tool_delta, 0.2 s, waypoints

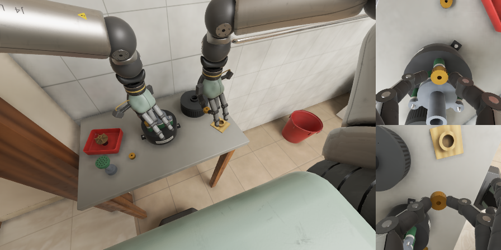R 74 411 397, 0 100 0, 63 0 -78, 17, tips 0 -18 144, 23 79 145, 0 17 146, -23 78 145. L -153 428 346, 0 100 -1, -79 1 61, 28, tips 0 24 145, 23 -102 129, 0 -22 146, -23 -101 131. Base. Camera 558, 0 79 61, 100 0 0

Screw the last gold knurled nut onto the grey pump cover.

R490494498500500500485t500517493i500501500m500474488r500500500 L501500490501500500506t500503500m500497500r500498497 B500500500
